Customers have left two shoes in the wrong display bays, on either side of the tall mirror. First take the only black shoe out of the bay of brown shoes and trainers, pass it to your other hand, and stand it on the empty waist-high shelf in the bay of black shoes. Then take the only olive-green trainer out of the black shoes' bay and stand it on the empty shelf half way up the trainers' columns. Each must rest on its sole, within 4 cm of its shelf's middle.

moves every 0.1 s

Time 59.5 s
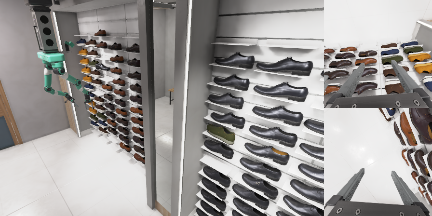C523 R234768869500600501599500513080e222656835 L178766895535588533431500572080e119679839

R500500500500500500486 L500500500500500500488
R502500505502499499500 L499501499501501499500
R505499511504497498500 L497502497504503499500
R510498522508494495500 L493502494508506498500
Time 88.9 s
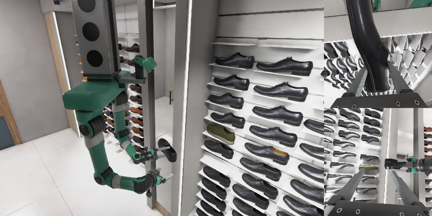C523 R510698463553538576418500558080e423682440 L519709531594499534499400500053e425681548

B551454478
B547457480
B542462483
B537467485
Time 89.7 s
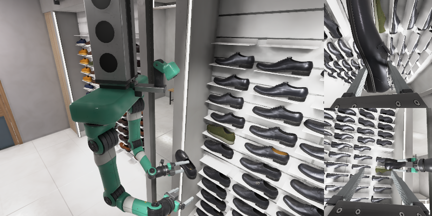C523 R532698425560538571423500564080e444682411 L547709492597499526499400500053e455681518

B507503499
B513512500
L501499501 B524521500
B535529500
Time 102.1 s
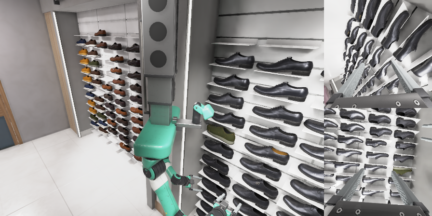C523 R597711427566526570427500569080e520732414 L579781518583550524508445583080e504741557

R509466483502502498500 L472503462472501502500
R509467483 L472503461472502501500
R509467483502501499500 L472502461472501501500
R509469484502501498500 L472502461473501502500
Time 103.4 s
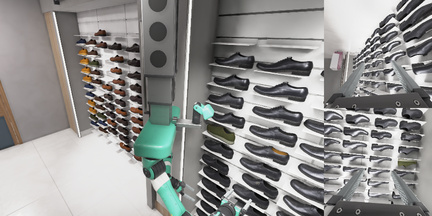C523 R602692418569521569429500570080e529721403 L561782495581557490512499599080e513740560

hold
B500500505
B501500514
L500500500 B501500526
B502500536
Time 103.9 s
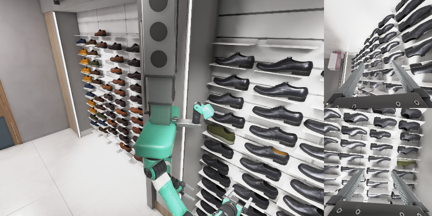C523 R605692421566521572427500568080e532721404 L561782497582557493509499600080e511740561

B503500547
B504500556
B504500564
B504500571
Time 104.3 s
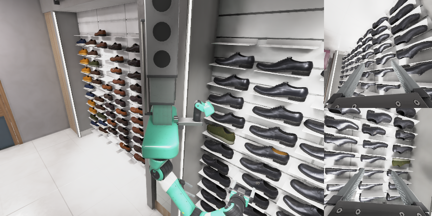C523 R615692437555521581417500556080e545721409 L561782506582557505494499600080e502740561

B505501577
B505501582
B505501586
B505500588
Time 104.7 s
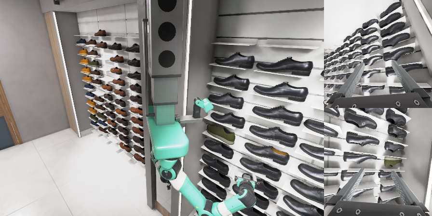C523 R626692463536521591407500537080e564721421 L558782518579557523472499596080e488740559

B506500588
B506500587
B505501585
B505501581
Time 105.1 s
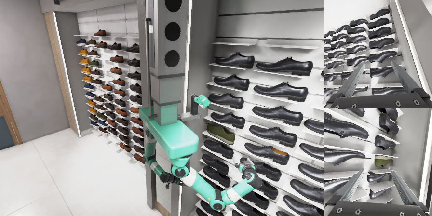C523 R631692493513521597401500513080e581721437 L551782531571557541450499587080e474740554

B505501576
B504500569
B504500562
R500500499 B503500553
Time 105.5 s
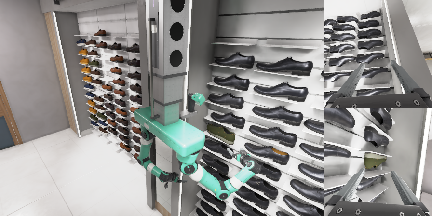C523 R629692518494521598400500494080e591721454 L544782540561557554434499575080e463740547

B503500544
B502500533
B501500523
B501500512
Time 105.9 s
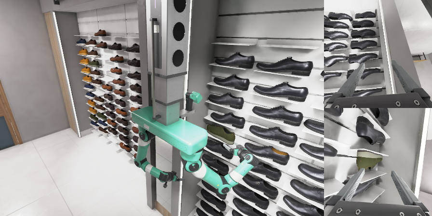C523 R627692531484521597401500484080e595721463 L540782544556557560427499568080e459740543

hold
hold
hold
hold
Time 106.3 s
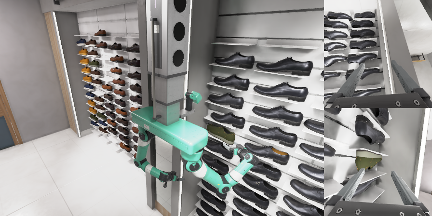C523 R626692532484521596401500483080e596721464 L539782544555557561426499568080e458740543

hold
R505502507500499500500
R511504515501498500500
R519506526501497500500
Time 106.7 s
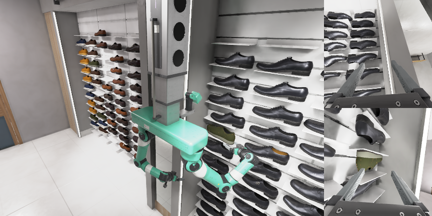C523 R628693534483520596402500482080e596721464 L539782544555557561426499568080e458740543

R525507534502497500500
R529509538502497500500
R530509540502497500500
R527509540501497501500
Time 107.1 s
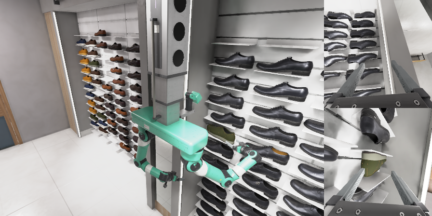C523 R636695545479518596402500478080e600715470 L539782544555557561426499568080e458740543

R523508538501497500500
R515507535
R508505531
R501504528
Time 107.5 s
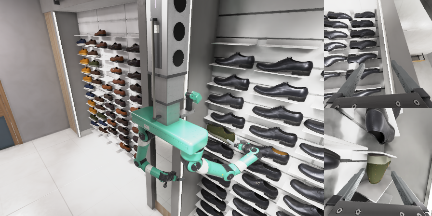C523 R641697555476517596403500476080e604708475 L539782544555557561426499568080e458740543

R496503525
R491503518501500501500
R486503508502499501500
R483503498503498501500
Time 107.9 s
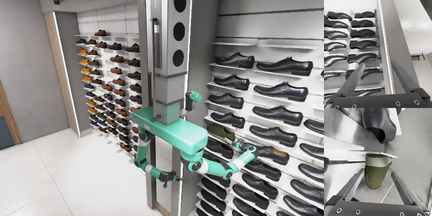C523 R639698560476516596403500476080e603708479 L539782544555557561426499568080e458740543

R480502491504496501500
R477503488505495502500
R478504489505494502500
R485503497506494503500
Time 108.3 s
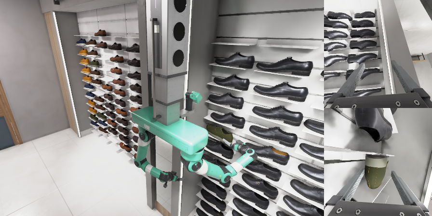C523 R634698557473511596404501473080e600713477 L540782544555557561426499568080e458740543

R492503506506494503500
R495502517506494503500
R494501525505495502500
R493499529504496502500
